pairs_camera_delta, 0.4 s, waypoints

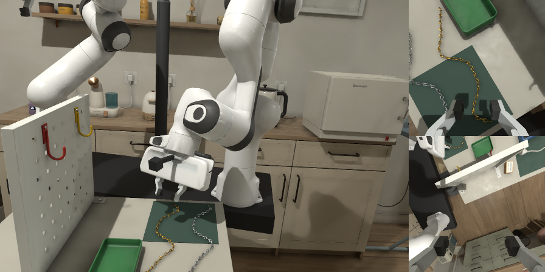R -410 -265 611, 4 97 23, -37 23 -90, 80. L -95 150 775, -28 95 -12, -87 -20 45, 36. Camera 451, 6 -95 -30

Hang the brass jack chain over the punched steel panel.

R: position x=-1 y=+1 z=-1 rotation rx=+0.1 ry=+0.0 rz=+0.0 | L: position x=-3 y=+51 z=+17 rotation rx=+0.2 ry=+0.1 rz=-0.4
